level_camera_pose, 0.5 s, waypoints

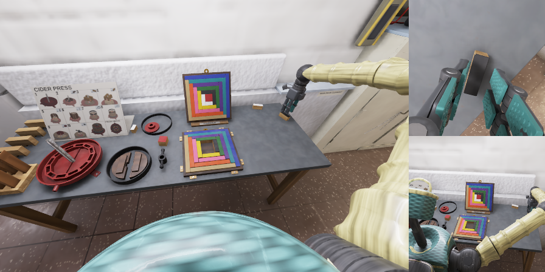R 535 565 762, 0 100 0, 88 0 47, 30. Base. Camera 1346, 0 73 68, 100 0 0
R634641441500600500588500547030 B500500500

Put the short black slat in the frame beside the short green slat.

R634649440499600500588501547030
